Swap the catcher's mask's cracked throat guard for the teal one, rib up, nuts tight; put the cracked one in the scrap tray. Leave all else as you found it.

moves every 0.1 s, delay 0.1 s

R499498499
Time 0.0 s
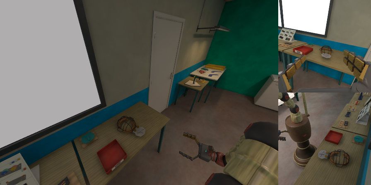C531 R582672352415508552549479584132e606570293

B503504500
B509515500
B517529500
B524541500
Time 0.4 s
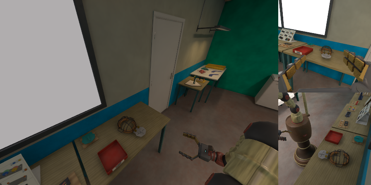C531 R581672353415508552550479584132e605570294

B527547500
B527546500
B523540500
R506499497 B517528500
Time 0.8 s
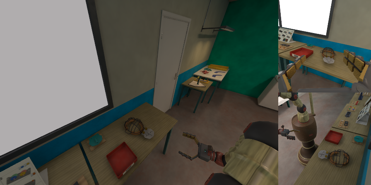C531 R582671352415509552549479584132e610570292

B508513500
hold
hold
hold
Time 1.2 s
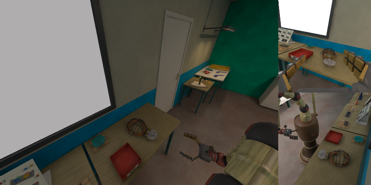C531 R583672351415508552550479584132e607570293

hold
hold
hold
hold
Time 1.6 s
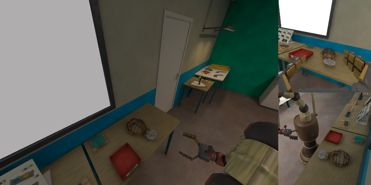C531 R582672352415508552549479584132e606570293

hold
R493500507500498497460
R484503516501495493460
R475506527502492488460
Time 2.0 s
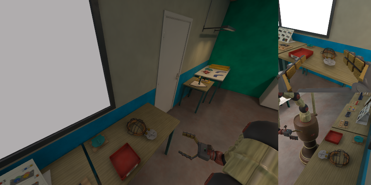C531 R580672354414510550547477585132e605570294

R470507533502489483500
R468508537502486478460
R467509537503484474460
R469509536504483473460
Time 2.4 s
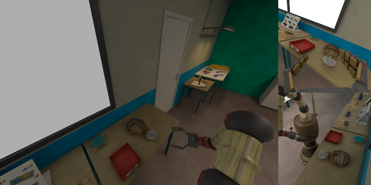C531 R568676368412531535524466591113e594566302

R471507534504483473460
R473507532503483473460
R473507532503483473460
R473507532504483473461
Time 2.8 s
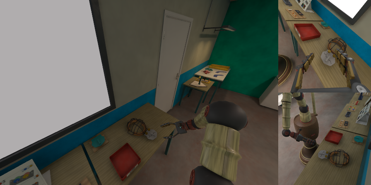C531 R557680383423562515485460590076e578560309

R474507532504483473500
R474507532504483473500
R473507533504483473500
R472507535504483474500
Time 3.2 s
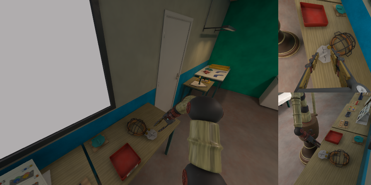C531 R546684397451587502449469580041e562559314

R471507536504484475500
R472507534503486477500
R474506531503488481500
R478505527502490485500
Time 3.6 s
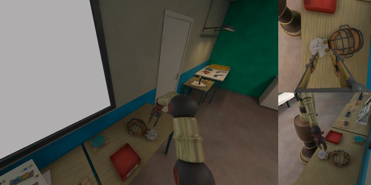C531 R535687412483599499425488565042e548562322

R482505522502492489500
R487503517502495492500
R490502513501497495500
R495500506501498497500
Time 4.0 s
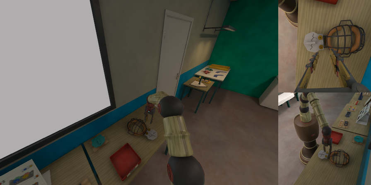C531 R528690421499600500417499556042e538568328

R499500501
hold
hold
hold
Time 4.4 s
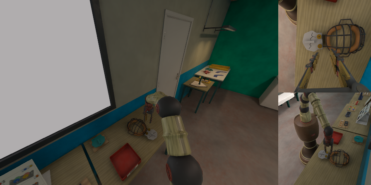C531 R527690422500600500417500555042e537570330

hold
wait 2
R501497498
hold
R501497498
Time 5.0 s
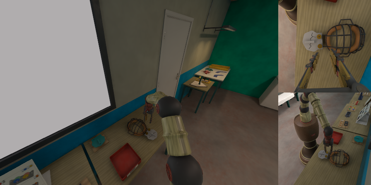C531 R527690422500600500417500555042e537570330

hold
hold
R502506496500519500500
R504513494500539500500
R505516493500550500500
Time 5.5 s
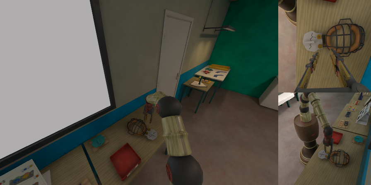C531 R527690422500600500422500563042e537570330

R504513494500553500500
R504511494500554500500
R504511494500554500500
R504511494501554500500
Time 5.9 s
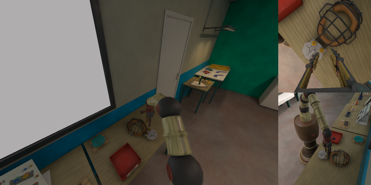C531 R529697420500600500485500599042e537571331

R503512494501555500500
R503512494500555500500
R504512494500554500500
R505513494500549500500
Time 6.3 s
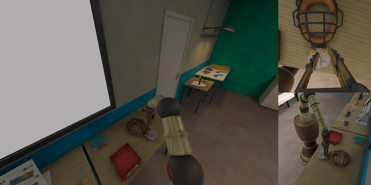C531 R530703418500600500560500580042e538572331

R504513494500541500500
R502508496500524500500
hold
R500498499501501500500
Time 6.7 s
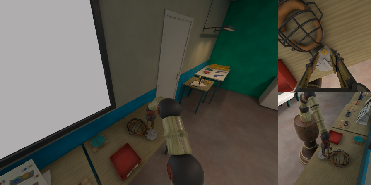C531 R531708416500600500594500535042e538574332

hold
hold
hold
hold
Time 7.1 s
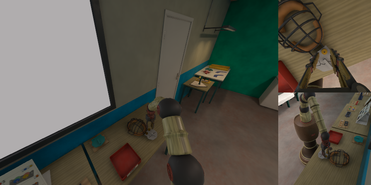C531 R531708416500600501594500534042e538574332

hold
R500506499
R500513500500500500470
R500517500
R500513500
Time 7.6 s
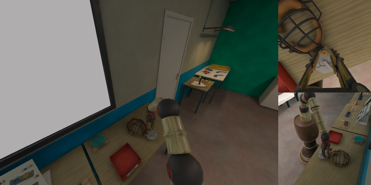C531 R531712416500600500594500534042e538576334

R500506499
hold
hold
hold
